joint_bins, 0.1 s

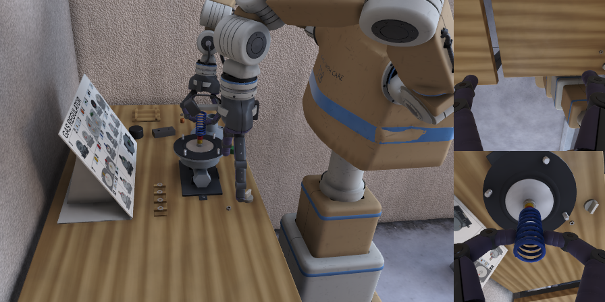R joints 111 26 -114 107 -61 9 21, 403 -165 190, 9 15 -98, -87 50 0, 26, tips 0 -21 129, 0 22 130. L joints 137 31 -127 99 -75 36 -120, 397 294 321, 0 0 -100, 0 -100 0, 126, tips 0 75 146, 0 -74 147. Torso joints 549. Base. Camera 531 902 714, -17 -85 -49, -98 16 5

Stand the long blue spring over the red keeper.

127 125 127 126 127 128 128 24 128 128 128 128 128 128 128 128 128 128 128 128 128 255 128 128 128 128 128 128 128 128 128 128
